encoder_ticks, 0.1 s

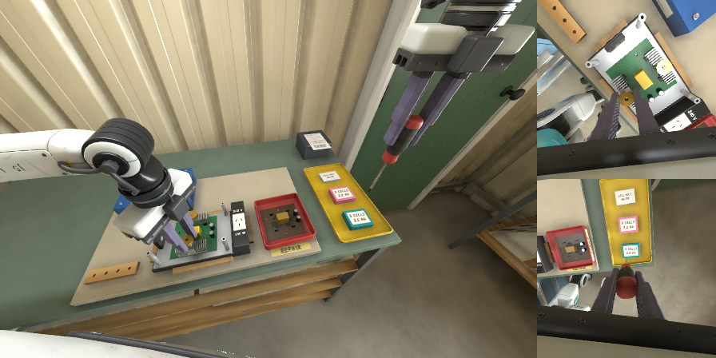R joints 118 35 -93 82 -69 107 -136, 485 -202 309, 0 0 -100, 8 -100 0, 29. L joints 94 63 -92 136 -88 90 152, 318 229 101, 0 0 -100, 98 -18 0, 26. Torso joints 376. Base. Head 8 45. Camera 151 11 497, 70 10 -71, 14 -99 0
3395,2450,991,2977,1267,3261,502,29,3118,2766,997,3591,1048,3068,3778,26,376,0,0,2048,2138,2561

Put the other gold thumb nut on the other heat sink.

3394,2451,991,2979,1266,3259,503,0,3109,2767,987,3592,1031,3057,3777,0,378,0,0,2048,2138,2561
